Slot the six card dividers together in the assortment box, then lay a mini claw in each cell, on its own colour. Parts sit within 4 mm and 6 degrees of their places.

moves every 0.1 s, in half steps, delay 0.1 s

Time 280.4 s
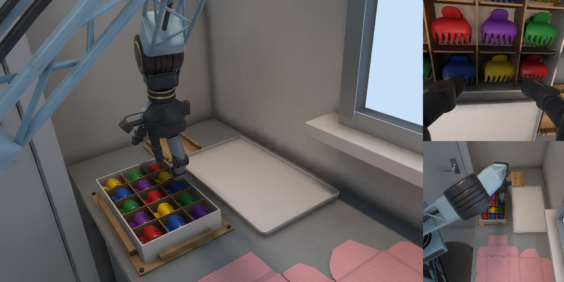C528 R466614442493599511448487584070t500452676i530623659m500545678r470624657e500480342

R498504505
R501504497
R503504496
R504506498
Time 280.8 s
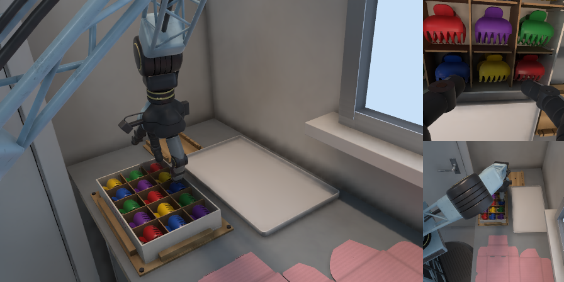C528 R466614443493599511448487584070t500452676i530623659m500545678r470624657e500481344

R502508499
R500506496
R499506494
R499506494t500499500
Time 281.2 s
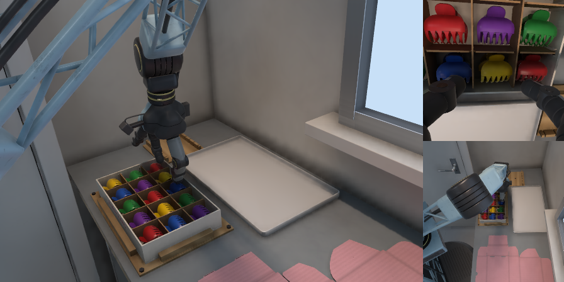C528 R466615442493599511448487584069t500453676i530623659m500545678r470624657e500481344

R497504495
hold
R496502497
R496500497
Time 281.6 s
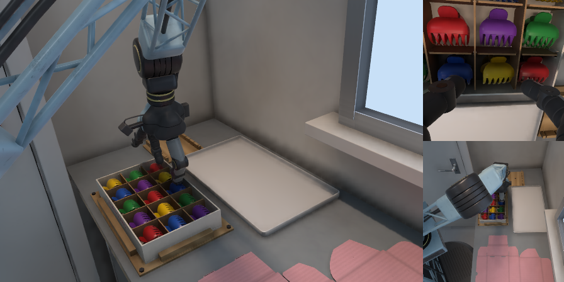C528 R466615441493599511448487584069t500452676i530623659m500545678r470624657e500480344

R496500497
R496498497
R496498497
hold
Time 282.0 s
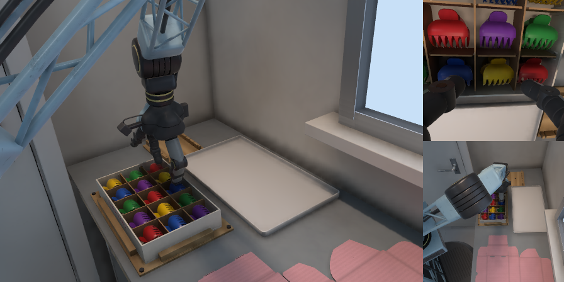C528 R465615441493599511448487584070t500452676i530623659m500545678r470624657e500480343

R499498498
hold
hold
R499496503
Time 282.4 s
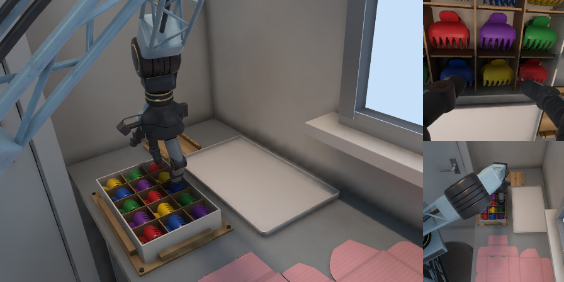C528 R465614441493599511448486584070t500452676i530623659m500545678r470624657e500480343

R496494509
R484492530
R472496555
R465500569e490524556
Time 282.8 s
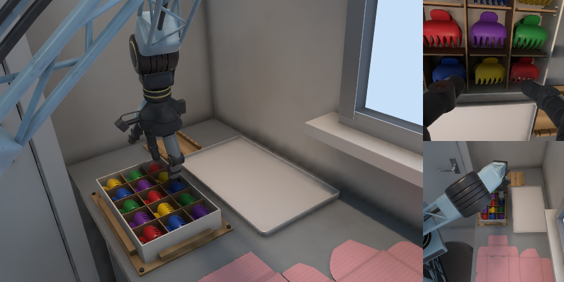C528 R463613445493599512448486584070t500452676i530623659m500545678r470624657e499480345

R468502561
R482504536
R493506513
R500504500
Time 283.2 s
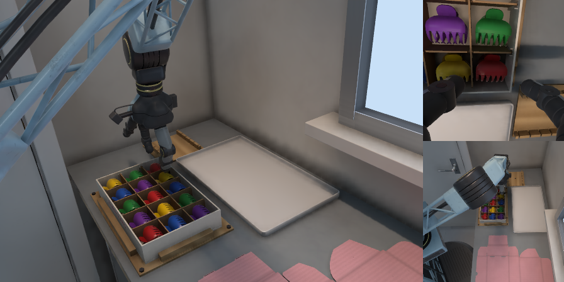C528 R458614455493599511448487584070t500452676i530623659m500545678r470624657e497484355

R503504496
R503506496
R501508497
R502506495
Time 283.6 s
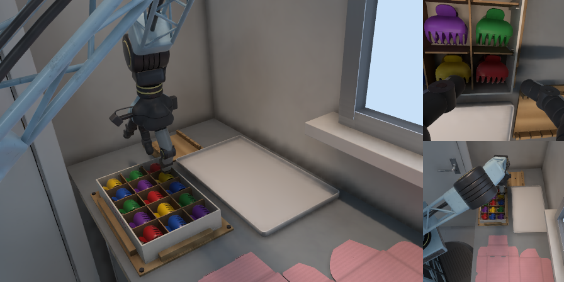C528 R458615455493599511448487584069t500452676i530623659m500545678r470624657e497485355

R502506495
R501506493
R498504496
R496504497t500499501
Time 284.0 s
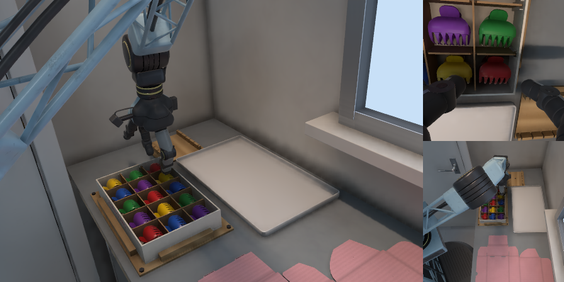C528 R458615454493599511448487584069t500453675i530623659m500545678r470624657e497484355

R496502497
hold
R496500497
R496498497
